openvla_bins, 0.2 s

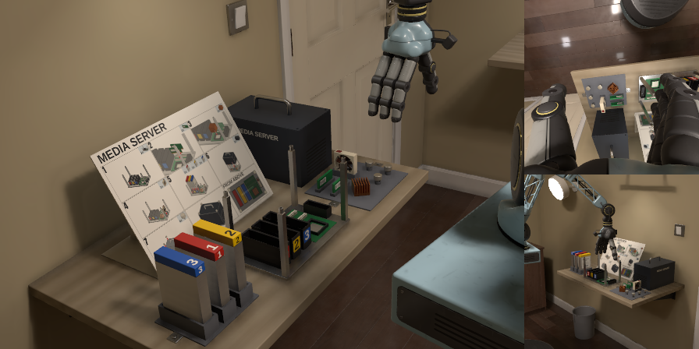R 328 -173 1389, 8 88 46, -71 37 -59, 152, tips 0 -92 176, 30 90 178, 0 90 178, -30 90 178. Base. Camera 796, -8 -88 -46

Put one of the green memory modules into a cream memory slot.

124 133 134 129 137 133 249 128 134 128 128 122 128 128 122 128 128 122 128 128 128 128
